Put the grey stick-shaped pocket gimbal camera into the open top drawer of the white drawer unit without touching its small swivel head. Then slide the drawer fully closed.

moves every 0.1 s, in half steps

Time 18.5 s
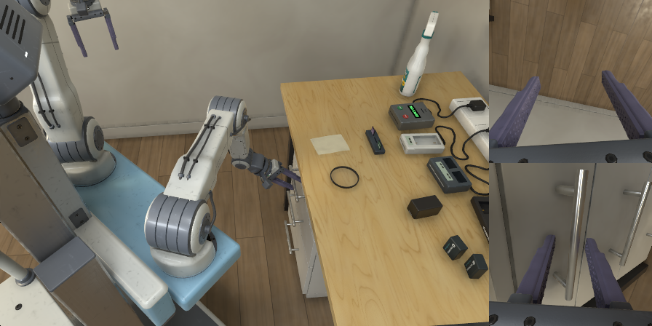C547 R540756456577564504436577497039e484647426 L388639494500600500408500460080e392566421

R448462498
R428450496500500500520
R411442495
R406440493498500499508
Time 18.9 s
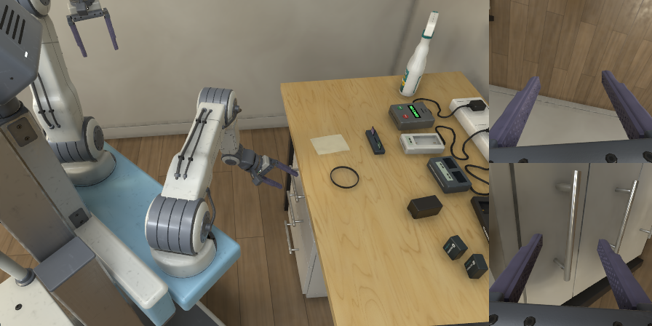C547 R530749456577564505436577497071e477640427 L388639494500600500408500460080e392566421

R416448494
R432460495
R457474497
hold
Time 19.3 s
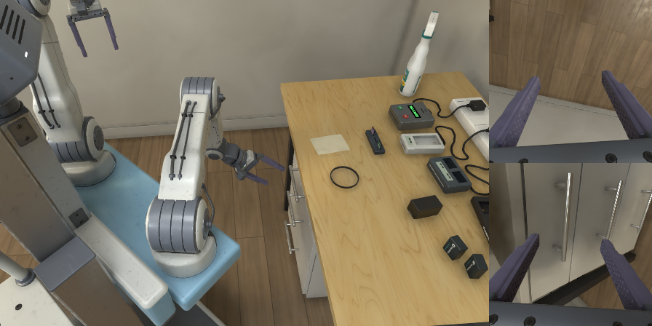C547 R519742455577564504436577496080e468633427 L388639494500600500408500460080e392566421

hold
hold
hold
hold
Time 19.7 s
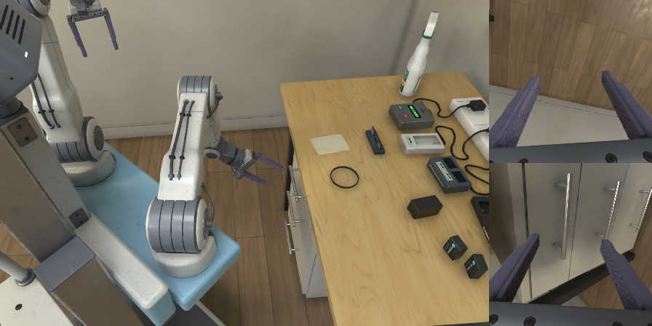C547 R518742455577564504436577496080e467632427 L388639494500600500408500460080e392566421

hold
hold
hold
hold
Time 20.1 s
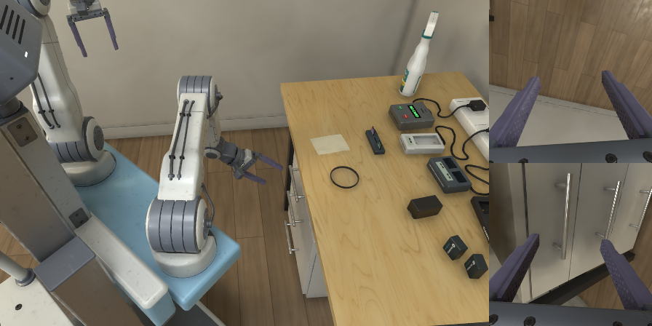C547 R518742455577564504436577496080e467632427 L388639494500600500408500460080e392566421

hold
hold
hold
hold
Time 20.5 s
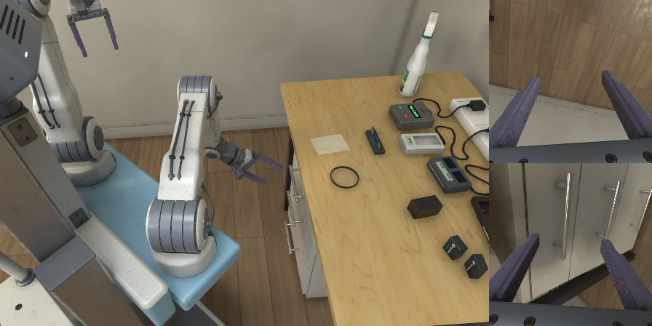C547 R518742455577564504436577496080e467632427 L388639494500600500408500460080e392566421

done
